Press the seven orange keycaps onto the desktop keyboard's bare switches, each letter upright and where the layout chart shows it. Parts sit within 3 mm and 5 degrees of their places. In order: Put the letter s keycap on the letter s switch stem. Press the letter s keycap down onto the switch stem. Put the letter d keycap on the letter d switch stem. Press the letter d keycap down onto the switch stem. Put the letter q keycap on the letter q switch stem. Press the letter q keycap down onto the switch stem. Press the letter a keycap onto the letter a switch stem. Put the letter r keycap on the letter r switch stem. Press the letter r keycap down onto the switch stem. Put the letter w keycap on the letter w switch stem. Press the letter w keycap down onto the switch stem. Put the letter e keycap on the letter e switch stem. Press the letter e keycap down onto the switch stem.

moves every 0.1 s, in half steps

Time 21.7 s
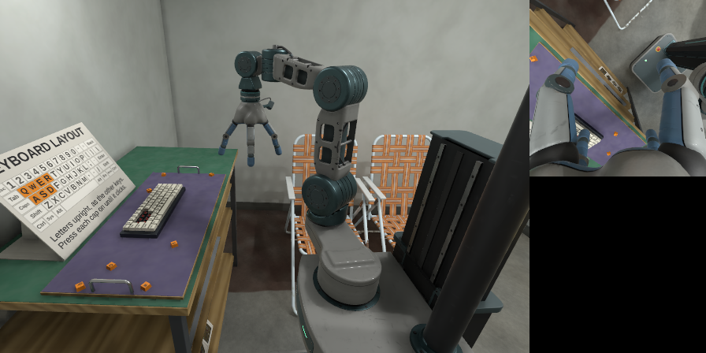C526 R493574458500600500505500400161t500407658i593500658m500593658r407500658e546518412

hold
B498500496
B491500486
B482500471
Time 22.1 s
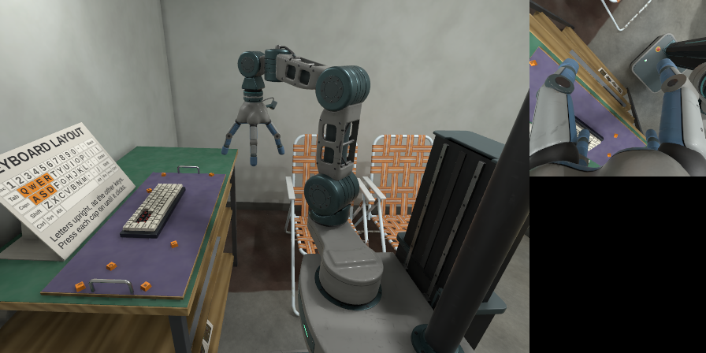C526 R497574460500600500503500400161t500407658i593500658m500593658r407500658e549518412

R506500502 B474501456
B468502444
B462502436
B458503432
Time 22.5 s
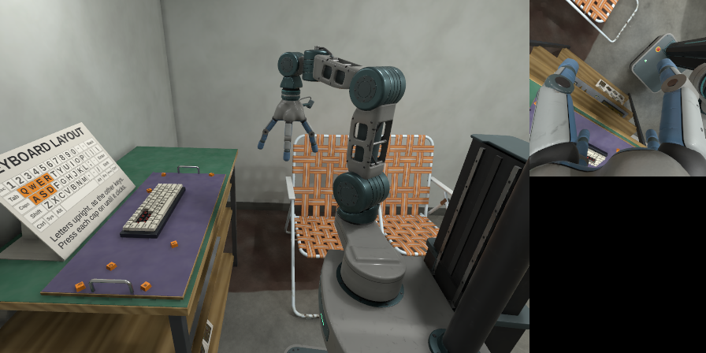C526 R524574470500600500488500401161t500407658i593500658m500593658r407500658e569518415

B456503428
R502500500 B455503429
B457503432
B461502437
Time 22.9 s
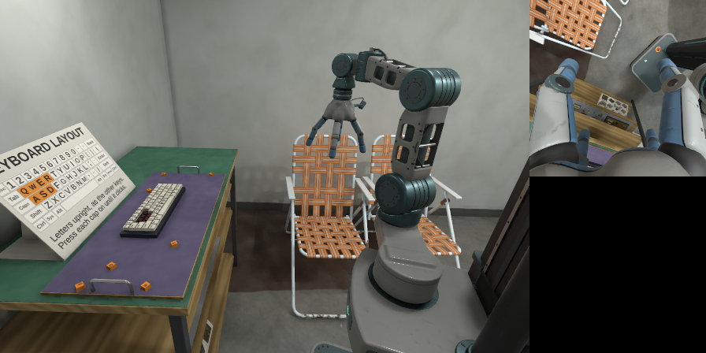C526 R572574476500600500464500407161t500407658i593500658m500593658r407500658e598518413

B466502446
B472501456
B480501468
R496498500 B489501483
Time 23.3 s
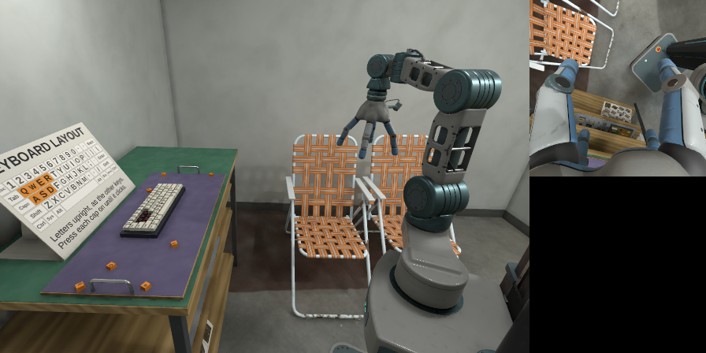C526 R596574475500600500453500412161t500407658i593500658m500593658r407500658e616518408

R494498500 B498500493
R494498500 B505500490
B511500477
B516500462
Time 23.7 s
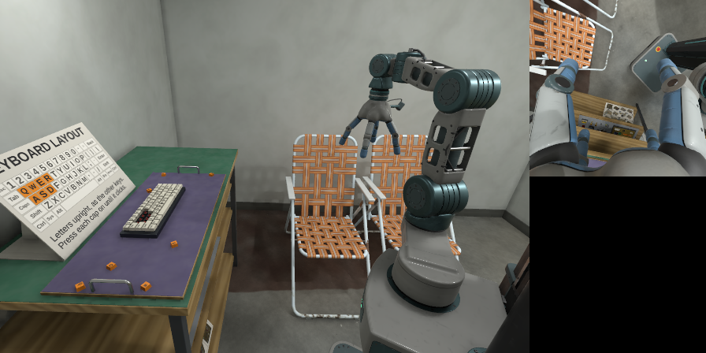C526 R598574477500600500449500414161t500407658i593500658m500593658r407500658e617518408

R502502502 B521499451
B525499441
R502500500 B529499434
B532498428
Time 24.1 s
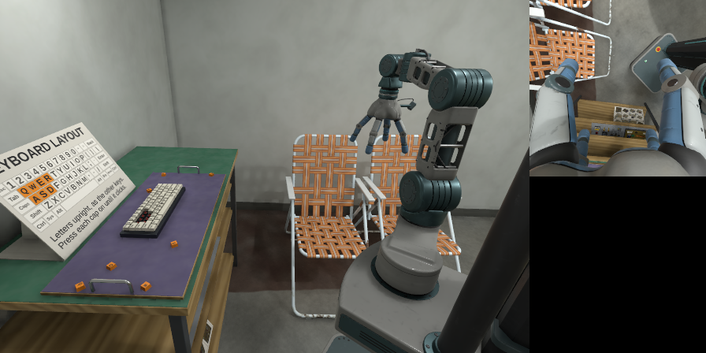C526 R610574484500600500435500424161t500407658i593500658m500593658r407500658e616518413

R500500500 B533498423
B534498423
B534498424
B532498426
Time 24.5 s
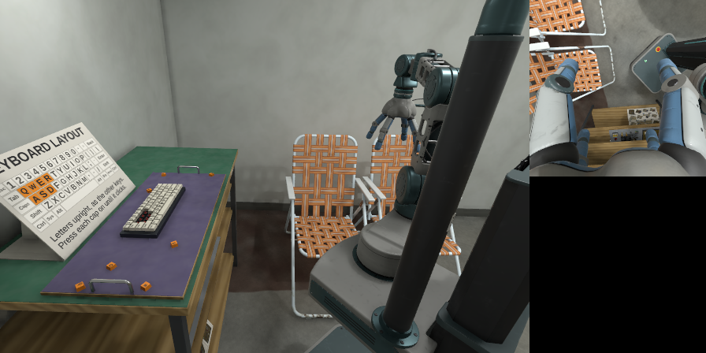C526 R626574490500600500419500441161t500407658i593500658m500593658r407500658e616518420

B529498431
B526498440
B523498449
B518499461
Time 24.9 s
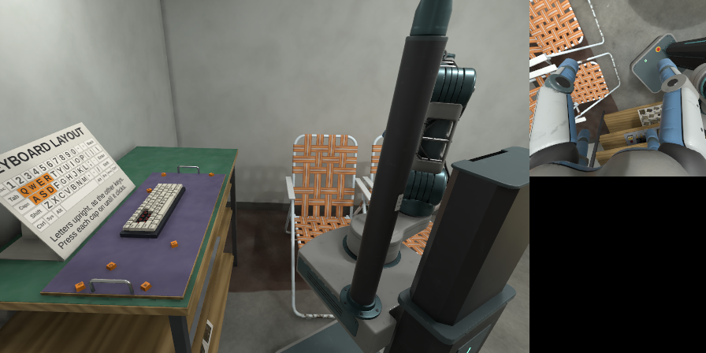C526 R639574492500600500410500456161t500407658i593500658m500593658r407500658e617518425

B512499474
R498498500 B507499487
B503499498
B502499509
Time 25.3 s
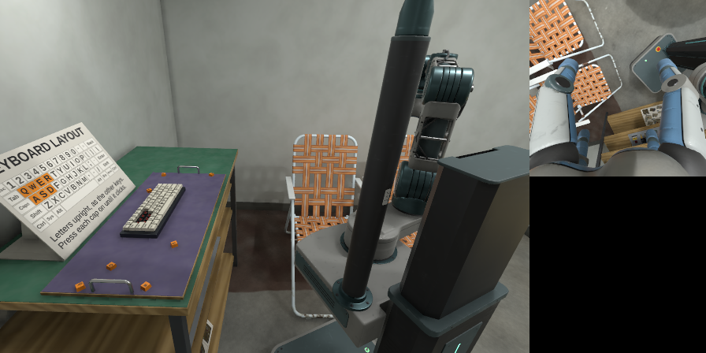C526 R641574493500600500409500459161t500407658i593500658m500593658r407500658e617518426

B505500519
B508500528
R496500504 B511500536
B513500543
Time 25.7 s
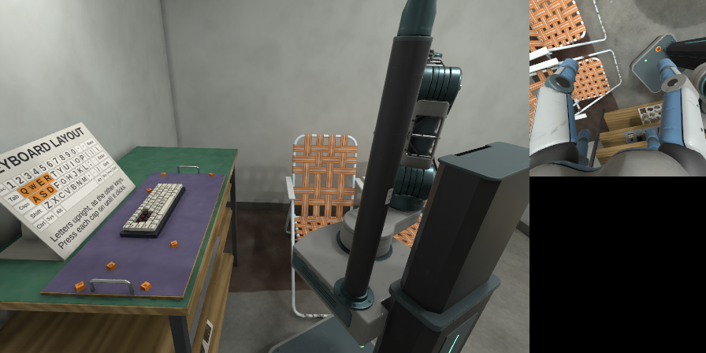C526 R630574501500600500413500451161t500407658i593500658m500593658r407500658e613518432

B516500551
B518500559
B520501566
R498500500 B522501571
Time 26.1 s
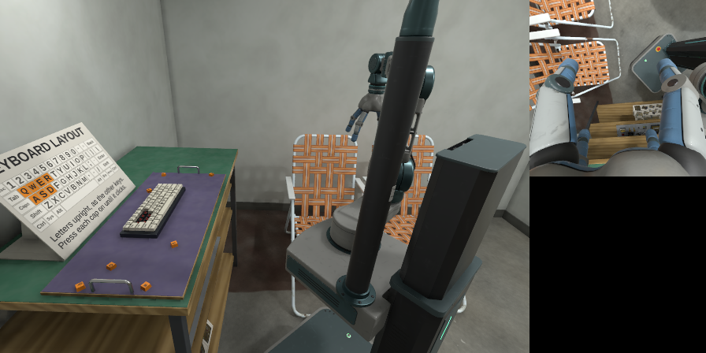C526 R609574513500600500421500439161t500407658i593500658m500593658r407500658e602518442

B523501575
B524501579
B525502583
B526502585
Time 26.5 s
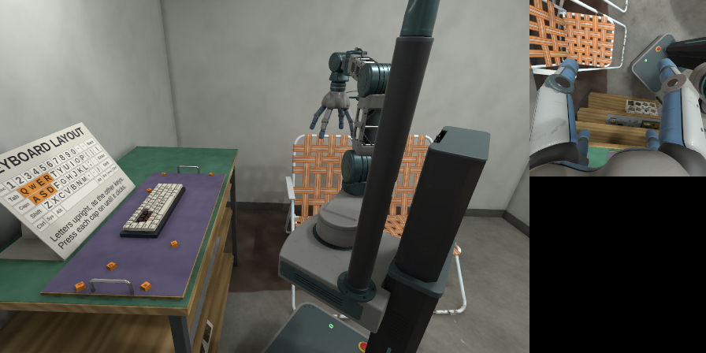C526 R571574525500600500440500420161t500407658i593500658m500593658r407500658e585518454

R498498500 B527502585
B526502584
B525502583
B525502580
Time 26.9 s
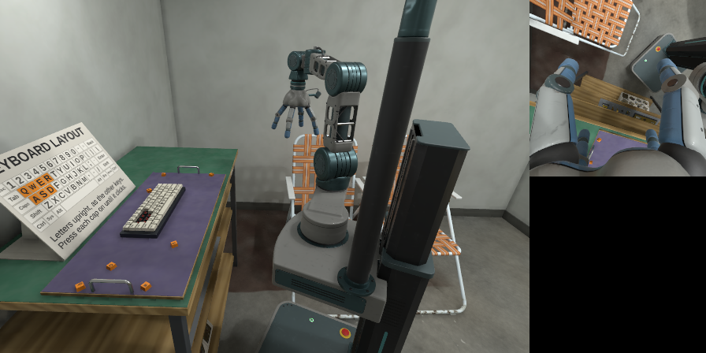C526 R532574526500600500461500408161t500407658i593500658m500593658r407500658e563518461

B524502576
B522502572
B521502566
R502500500 B519501558
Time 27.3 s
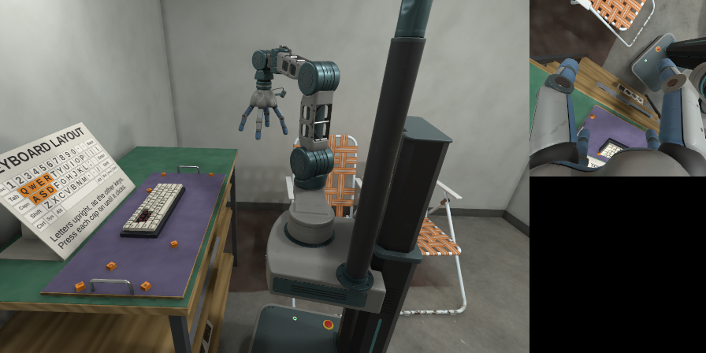C526 R504574521500600500479500402161t500407658i593500658m500593658r407500658e543518463

B516501551
B514501544
B512501536
B509501527
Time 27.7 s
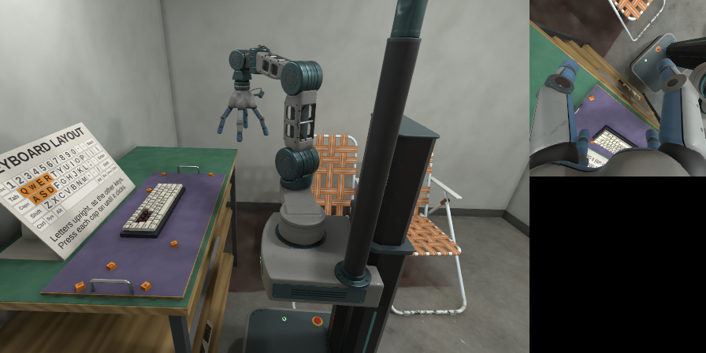C526 R482574513500600500494500400161t500407658i593500658m500593658r407500658e531518462

R502500500 B506501518
R504500500 B503501510
hold
hold
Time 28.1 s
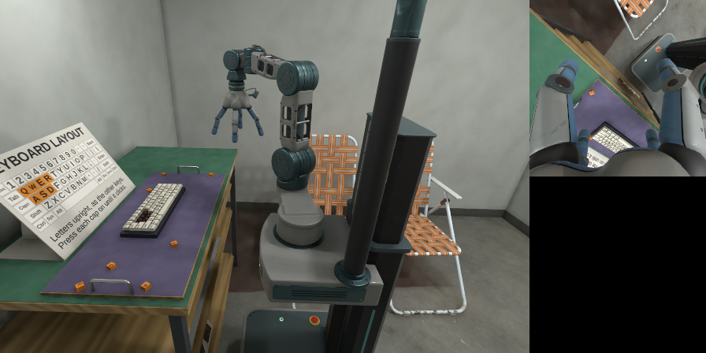C526 R478574512500600500496500400161t500407658i593500658m500593658r407500658e528518461

hold
hold
R487504487500514500500t500506500i494500500m500494500r506500500e489500484 B500500500
R475510475500526500500t500512500i488500500m500488500r512500500e485500473
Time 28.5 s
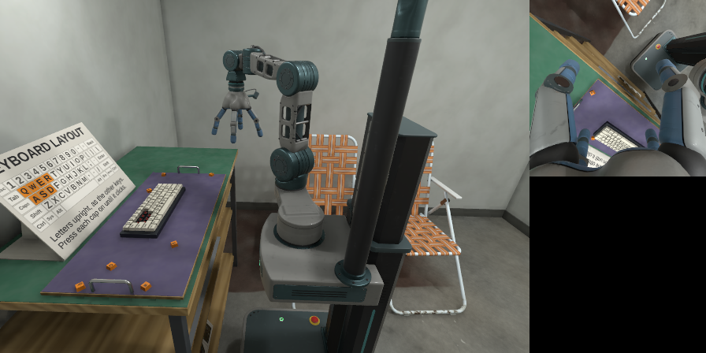C526 R477575510500600500490500401160t500411658i590500658m500590658r410500658e527518460

R462512460500536500500t500511500i489500500m500489500r511500500
R448516446500556500500t500511499i489500499m500489499r511500499
R433524431500574500500t500511500i489500500m500489500r511500500
R423530421500580500500t500511500i489500500m500489500r511500500
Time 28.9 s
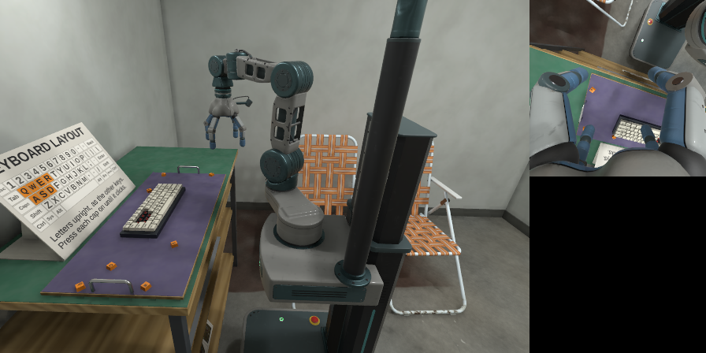C526 R465580498500600500448500415130t500426658i575500658m500575658r425500658e523518455

R423530421500580500500t500512500i488500500m500489500r512500500
R425530423500582500500t500511500i489500500m500489500r511500500
R423530423500582500500t500512500i489500500m500489500r511500500
R423530423500580500500t500512500i489500500m500489500r511500500
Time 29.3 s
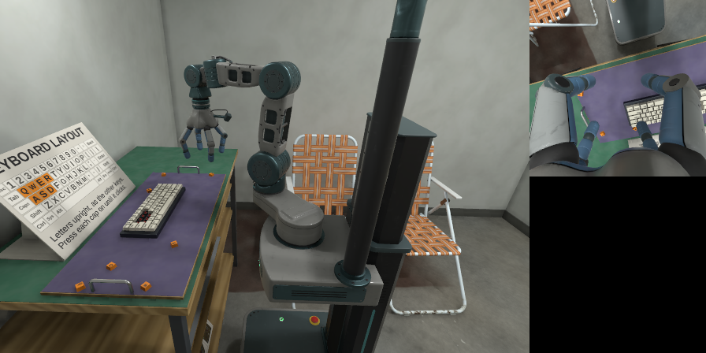C526 R448586482500600501409501459102t500441658i562500658m500562658r438500658e514518450

R425530423498580502500t500512500i489500500m500489500r511500500
R425530423498582502500t500512500i488500500m500488500r512500500
R425530423500582502500t500512500i488500500m500488500r512500500
R423530423500582502500t500512500i488500500m500488500r512500500
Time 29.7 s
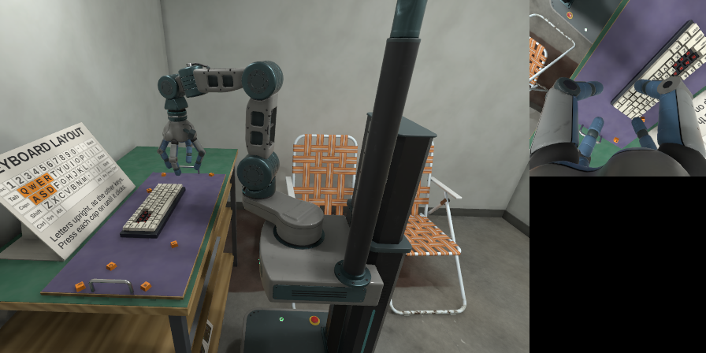C526 R432593465500600501402500518073t500456658i548500658m500549658r452500658e502518444

R427528425500580502500t500513500i487500500m500487500r513500500
R433526431500574500500t500513500i487500500m500487500r513500500
R440522439500564502500t500506500i487500500m500487500r513500500
R454518454500548502500t500506500i489500500m500489500r508500500
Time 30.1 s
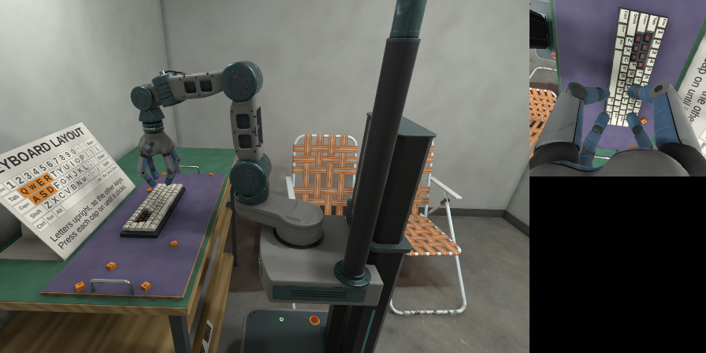C526 R418598451500600501423500564045t500469658i533500658m500533658r467500658e489518438

R469512469500534502500i494500500m500494500r506500500
R485506485t500503499i497500499m500497499r504500499
R496502496498504502500t500501500i498500500m500498500
Rm500498500r502500500
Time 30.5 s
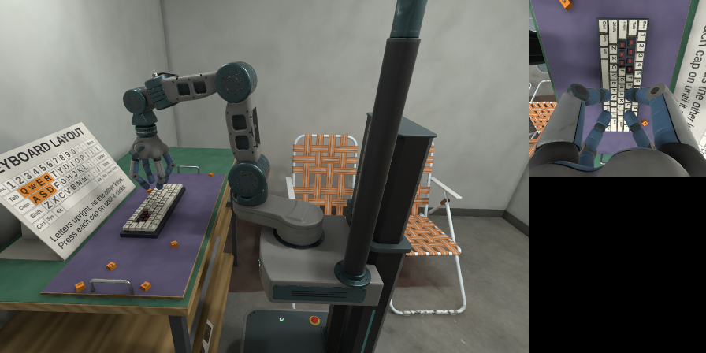C526 R416599448500600500431500572037t500473657i528500658m500528658r471500657e485519436

R500498502500500500500i499500500
hold
R500500500
R504500494
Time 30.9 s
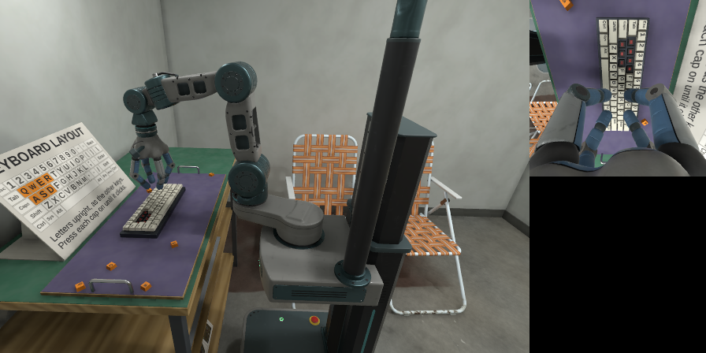C526 R416599448500600500431500572036t500473658i527500658m500527658r472500658e485519436

R515502475500498500500
R528506449500496500500
R541514426500494500500e543496484
R550522412500492500500
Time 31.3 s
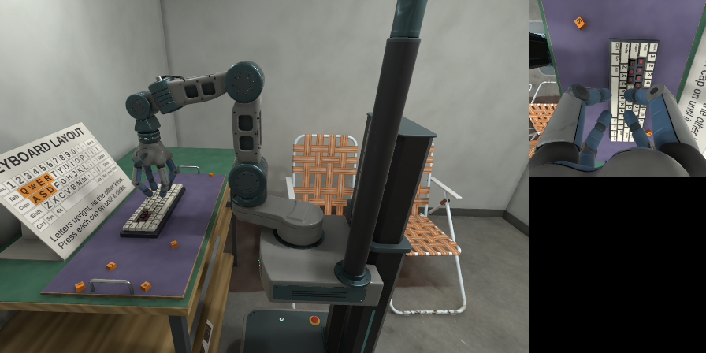C526 R422601436500600500429499570036t500473658i527500658m500527658r472500658e491518433

R554528408500492500500
R554532406498492500500
R552534406498492498500
R550536410498492498500
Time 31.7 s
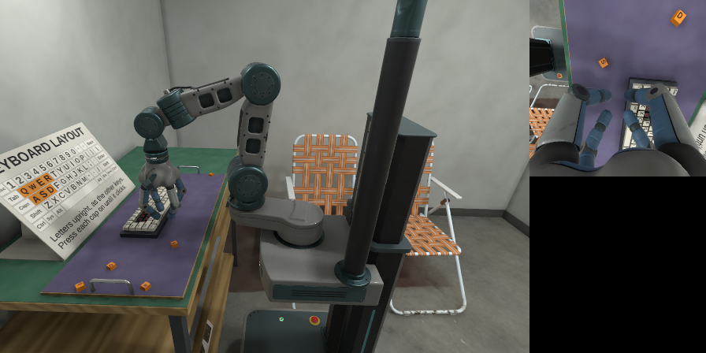C526 R432607419500600500425500566036t500473658i527500658m500527658r472500658e499519429

R545536420500494500500
R541536432500494500500
R528532451
R517528471498496498500
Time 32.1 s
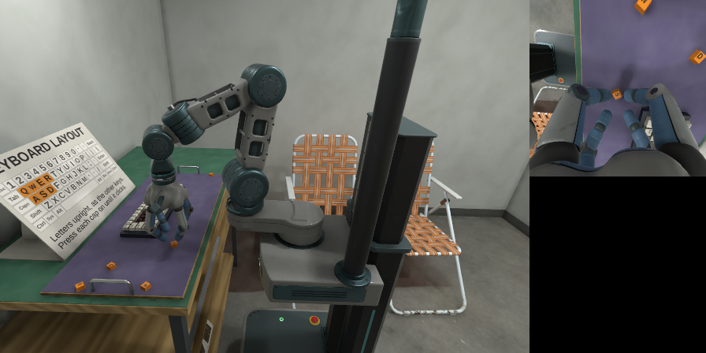C526 R440616403500600501422499563036t500473658i527500658m500527658r472500658e502519426

R508516488
hold
hold
R498502504500536500500
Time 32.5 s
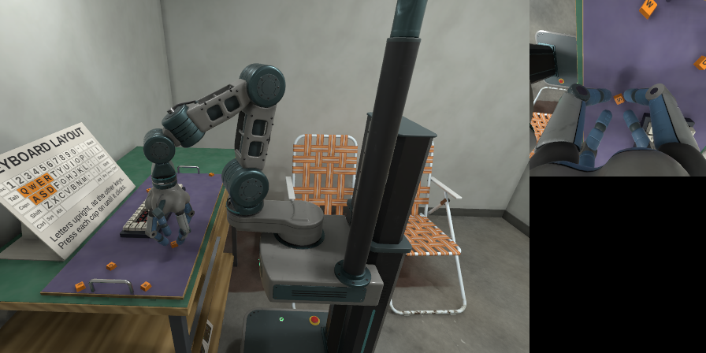C526 R441617403500600500424500564036t500473658i527500658m500527658r472500658e501519425

R496506506500566502500t500504500i496500500m500496500r505500500
R498512504500550500500t500506498i492500497m500491497r509500497
R500516502500518500500t500504500i496500500m500496500r504500500
R498518502t500506498i492500497m500491497r508500497
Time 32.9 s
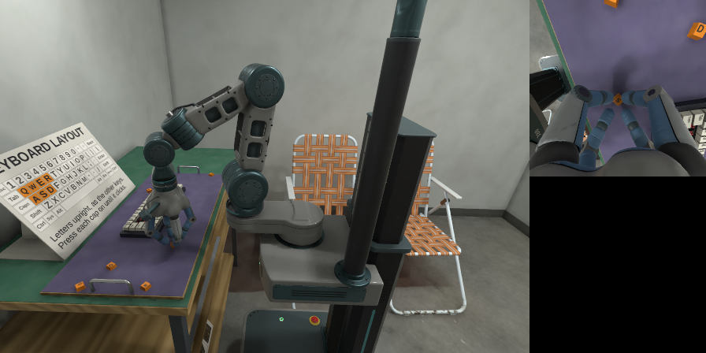C526 R441620403500600500445500584025t500478657i522500657m500521657r478500657e500519423

R500516500t500499501i502500501m500501501r499500501
R500510500500500500500i502500501r498500501
hold
Rt500499500
R500500500
Rm500501500
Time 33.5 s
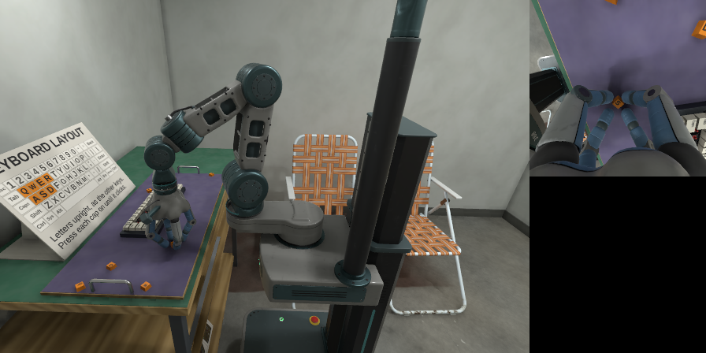C526 R441622403500600500445500584026t500477657i523500657m500522657r478500657e499519422

R500504500
R500506500
hold
hold
hold
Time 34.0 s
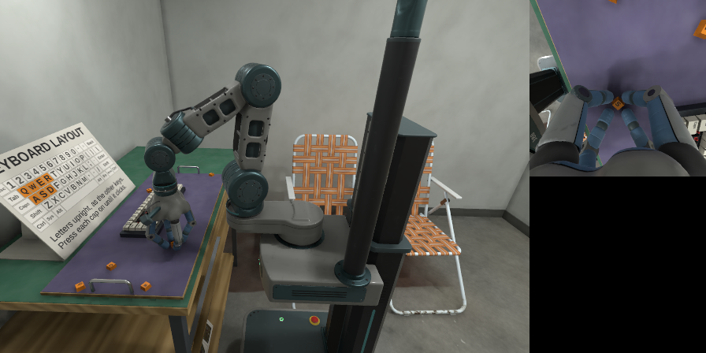C526 R441623403500600500445500584027t500477657i523500657m500523657r478500657e498519422

R500504500
R500506500
R500506500
hold
Rr499500500
hold
R500504500t500504500i496500500m500496500r504500500
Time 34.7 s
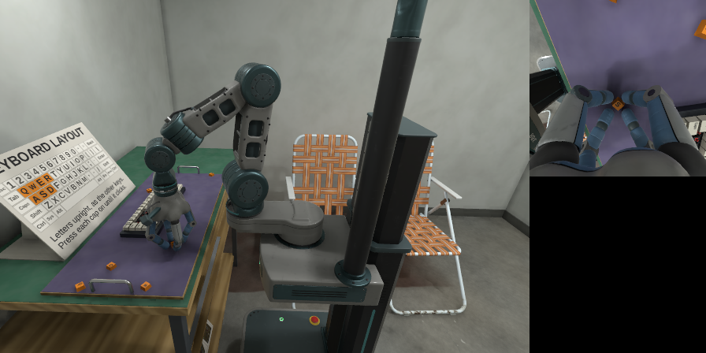C526 R441623403500600500445500584027t500477657i523500657m500523657r477500657e498518422

R500502500
R500500500t500505500i496500500m500495500r504500500
R500500502t500505500i496500500m500495500r505500500
R500498502t500505500i496500500m500495500
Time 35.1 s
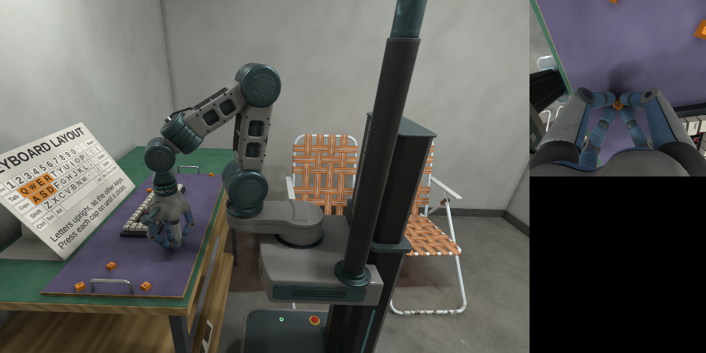C526 R441623403500600500445500584016t500482658i518500657m500517657r483500657e498519422

Rt500505500i496500500m500495500r505500500
Rt500505500i495500500m500495500r505500500
Rt500501500i498500500m500500499r505500500
Rt500503498i496500498m500496498r504500498
Rt500504497i495500497m500494497r504500497
